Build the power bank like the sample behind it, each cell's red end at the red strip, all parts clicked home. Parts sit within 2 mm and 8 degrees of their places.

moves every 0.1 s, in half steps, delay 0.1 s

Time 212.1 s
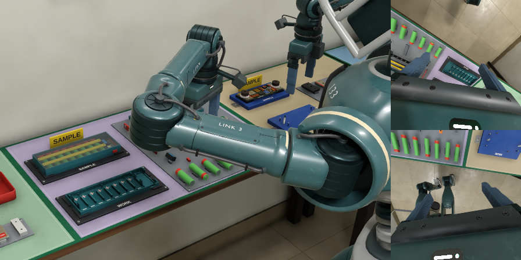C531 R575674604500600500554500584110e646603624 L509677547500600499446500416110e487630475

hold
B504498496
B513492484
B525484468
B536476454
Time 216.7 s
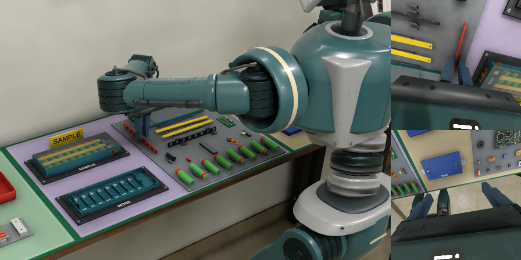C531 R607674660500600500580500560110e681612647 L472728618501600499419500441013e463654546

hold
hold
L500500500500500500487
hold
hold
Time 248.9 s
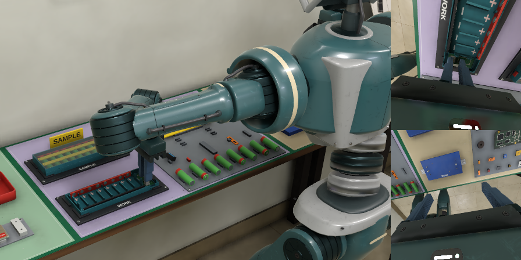C531 R607674660500600500580500560110e681612647 L477727568501600500441500581014e467648497

L500524500
L501532498
L501534498
L501534498
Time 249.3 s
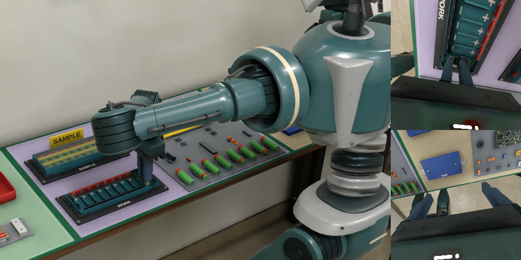C531 R607674660500600500580500560110e681612647 L477727568500600500441500581014e467649497

hold
hold
L501504498
L502478501
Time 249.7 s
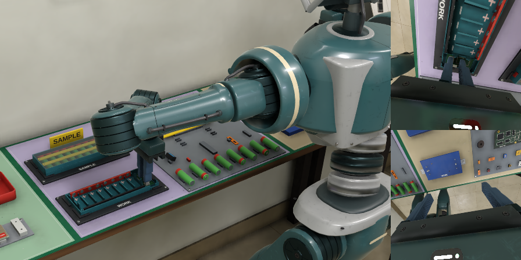C531 R607674660500600500580500560110e681612647 L477727568500600499441501581014e467649497

L509468518
L521472536502500501528
L532486555500498500500e479506559
L536494570e477514578
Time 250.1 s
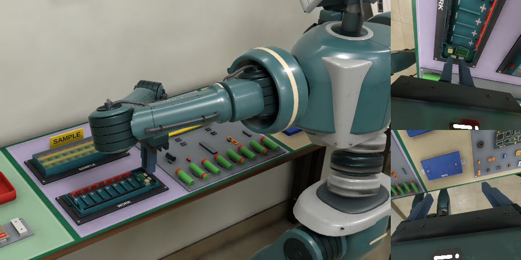C531 R607674660500600500580500560110e681612647 L481722575501600500441501580025e464649503

L543498582500496500500e480524594
L550502590e486528606
L543504578500498500500
L531504557500498500500
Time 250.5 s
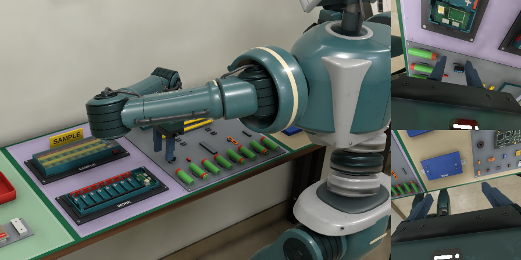C531 R607674661500600500580500560110e681612647 L491722592501600499439501579042e461654523

L521506536
L513508524502498501500
L507506512
hold
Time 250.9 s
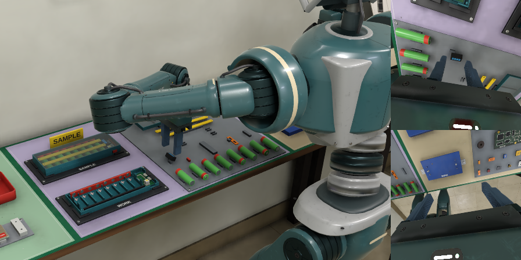C531 R607674660500600500580500560110e681612647 L494723597500600499438501578042e462656530

hold
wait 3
L498500499
hold
hold
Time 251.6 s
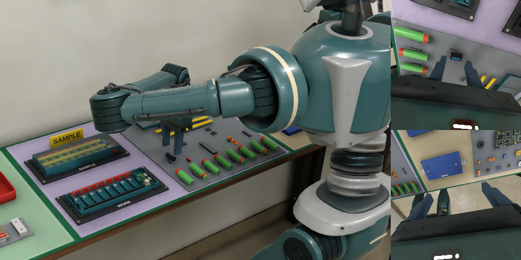C531 R607674660500600500580500560110e681612647 L494723597500600500438500578042e462656530

hold
L500504500490500511494
L502508501480500524500
L503510504470500537500
L503512504464500543500
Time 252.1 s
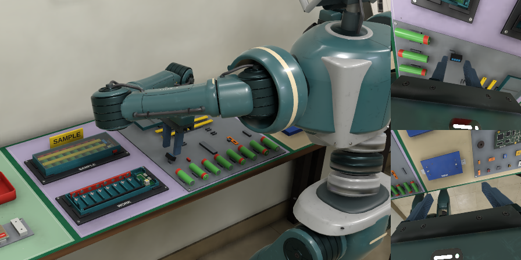C531 R607674660500600500580500560110e681612647 L494725597489599490438501578036e463658541

L503510504468500540500e529508602
L501508503476500533500
L500504500487500518500
hold
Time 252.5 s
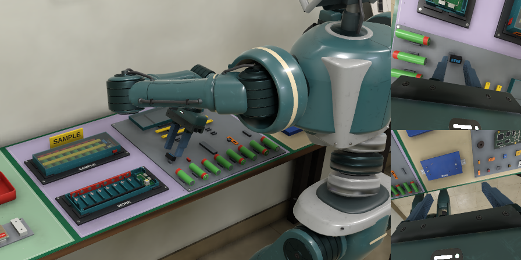C531 R607674660500600500580500560110e681612647 L494726598464588471438501578036e468659557

hold
L502500501500500500500
hold
L500500500
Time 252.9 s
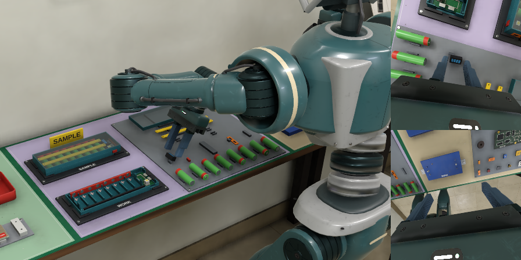C531 R607674660500600500580500560110e681612647 L494726598463588470438500578036e468659558

L498502499
L496506498501500498500
L495510496501498498500
L497510496501498498500
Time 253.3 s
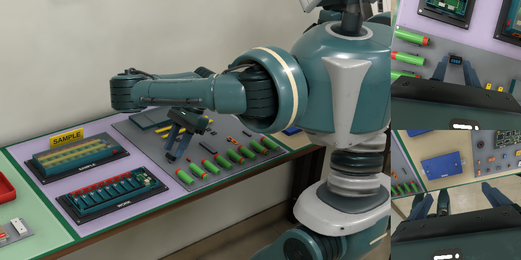C531 R607674660500600500580500560110e681612647 L494727598464588470438501578036e468660557

L497508496
L498504499
hold
hold
L500500500500500500464
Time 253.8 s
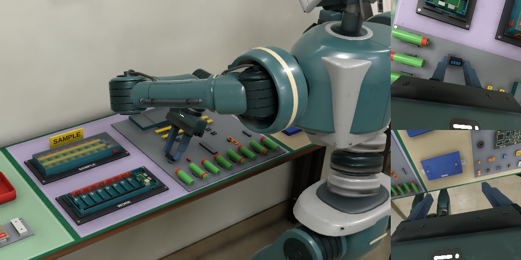C531 R607674660500600500580500560110e681612647 L493729597464588470437501578036e468660556

hold
hold
hold
hold
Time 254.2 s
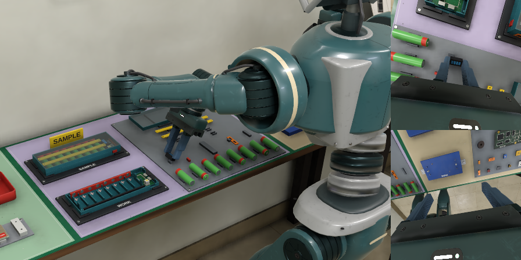C531 R607674660500600500580500560110e681612647 L493729597464588470437501578027e468660556

hold
L500480500
L499462497
L493458488505502494500
L481468474510502487500
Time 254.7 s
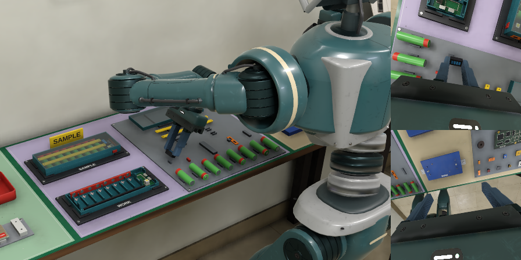C531 R607674660500600500580500560110e681612647 L493723597464589471437501578027e466657554

L467478453516502481500
L454484438520502476500
L442492422523504471500
L438502416521504470500
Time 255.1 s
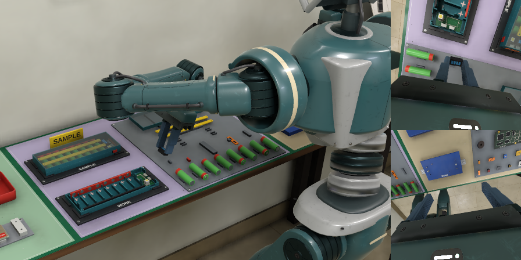C531 R607674660500600500580500560110e681612647 L485719586479596483439500579027e461652526

L447510429519504474500
L461514446518502475500
L476516467515502483500
L487516481509502491500
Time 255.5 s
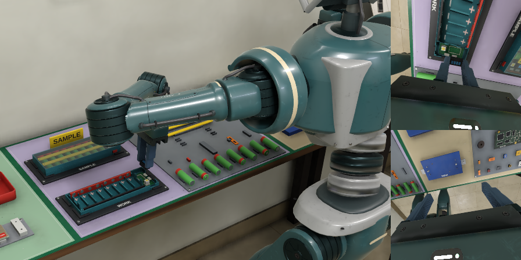C531 R607674660500600500580500560110e681612647 L475721573498600497441501581027e465648501

L494512493
L499506497501500498500
hold
hold
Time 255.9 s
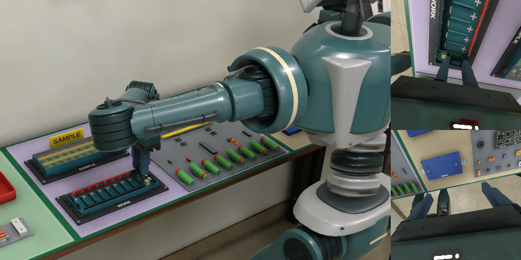C531 R607674660500600500580500560110e681612647 L474723571500600500441500581027e466648499

hold
hold
hold
L501500503
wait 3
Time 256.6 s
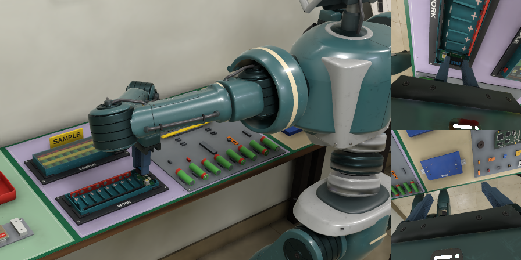C531 R607674660500600500580500560110e681612647 L475723571500600500441500581027e466648499

L501512498
L501522498
L500522500
L500514500500500500510
L500508500498500499504
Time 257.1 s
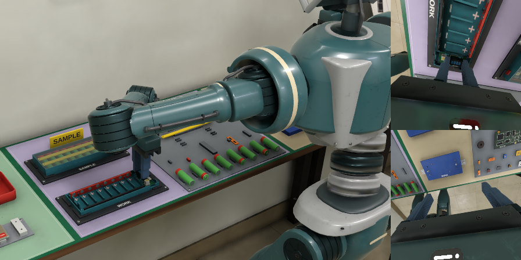C531 R607674660500600500580500560110e681612647 L475726571500600500441500581027e466649500

hold
L501502498500500500500
hold
L500492500
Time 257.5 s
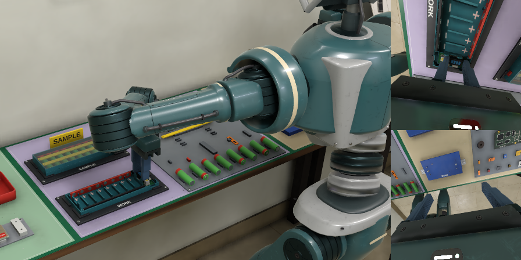C531 R607674660500600500580500560110e681612647 L475727571501600499441501581031e465649500

L500484500
L498486499500500500481
hold
hold
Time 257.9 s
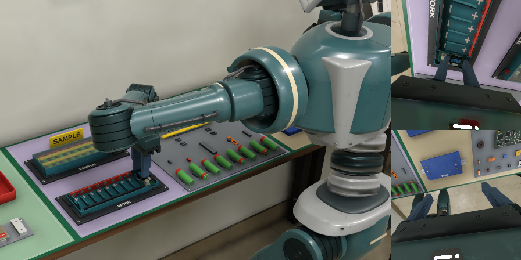C531 R607674660500600500580500560110e681612647 L475725571501600499441501581030e466648500

hold
hold
hold
L502506501
L502516501
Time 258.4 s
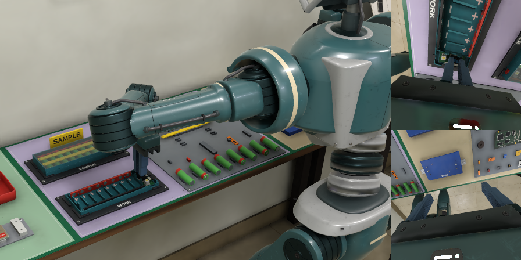C531 R607674660500600500580500560110e681612647 L474725571501600499441501581012e466649500

L502526501
L500532500
L500534500e496500509
Le497502507
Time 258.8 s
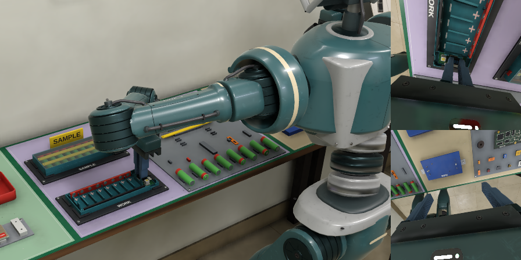C531 R607674660500600500580500560110e681612647 L475727571500600500441500581012e465649501

L501536498
hold
hold
L500506500
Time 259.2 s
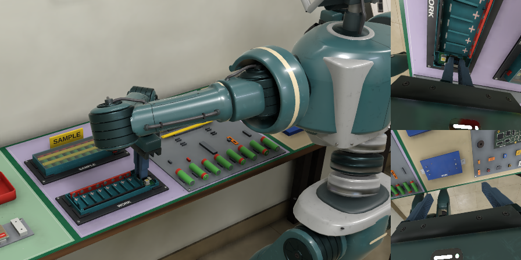C531 R607674660500600500580500560110e681612647 L475727571500600499441500581012e465648501

L504480502501502498500
L518468513501514498500
L536466526500528500510
L558478545500546500500
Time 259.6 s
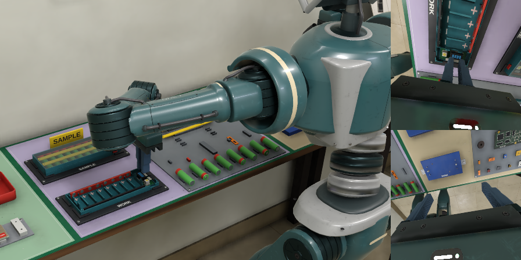C531 R607674660500600500580500560110e681612647 L477723573501600499447501585012e465648501

L575486557500560500500
L592490568500566500500
L602494574500566500500e487518622
L606498581500566500500e494514634
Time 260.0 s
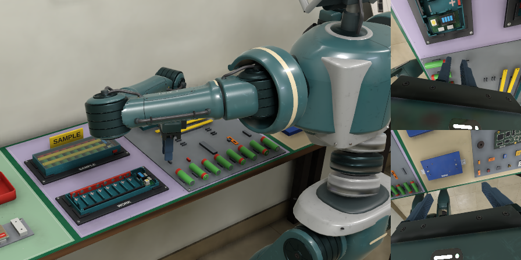C531 R607674660500600500580500560110e681612647 L494720586501600499487501599022e462651516

L606500581501566498500
L607504579501566498500
L607506579503566499500
L607512579502566501500
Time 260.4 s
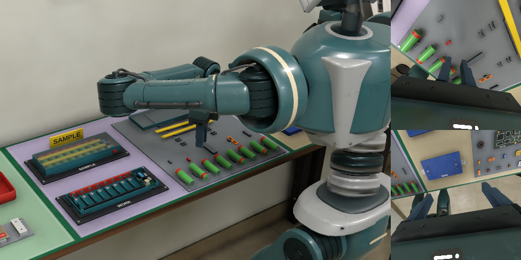C531 R607674660500600500580500560110e681612647 L516720602500600499535501594022e463655545

L604516575500566500500e559510623
L584518561500562500500
L564518548501558498500
L539520529501542498500
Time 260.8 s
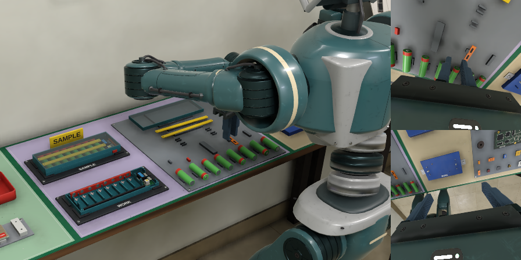C531 R607674660500600500580500560110e681612647 L537724617500600499577501564022e477658573

L523520517501526498500
L510512507
L502506501
hold
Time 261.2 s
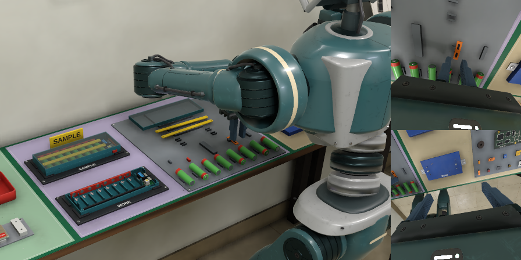C531 R607674660500600500580500560110e681612647 L540726620500600499584500554022e480660576

hold
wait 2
L500510500
L499522502500502500500
L499524502
